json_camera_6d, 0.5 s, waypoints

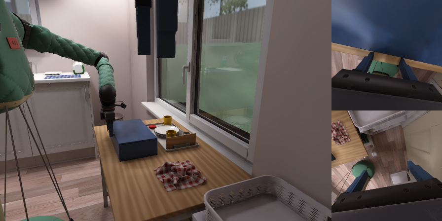R -18 -89 302, 0 96 28, 30 27 -92, 110. L -299 114 1154, -1 96 28, 38 26 -89, 70. Base. Camera 531, 0 -96 -28
{"right": {"position": [-0.018, -0.089, 0.302], "rotation": [0.954, -0.080, 0.290, 0.301, 0.267, -0.916], "gripper": 0.110}, "left": {"position": [-0.299, 0.114, 1.154], "rotation": [0.925, -0.100, 0.367, 0.381, 0.261, -0.887], "gripper": 0.070}, "base": [0.000, 0.000, 0.000]}

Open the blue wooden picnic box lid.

{"right": {"position": [-0.018, -0.089, 0.302], "rotation": [0.954, -0.081, 0.289, 0.301, 0.266, -0.916], "gripper": 0.110}, "left": {"position": [-0.279, 0.031, 1.138], "rotation": [0.922, -0.044, 0.385, 0.383, 0.259, -0.887], "gripper": 0.066}, "base": [0.000, 0.000, 0.000]}
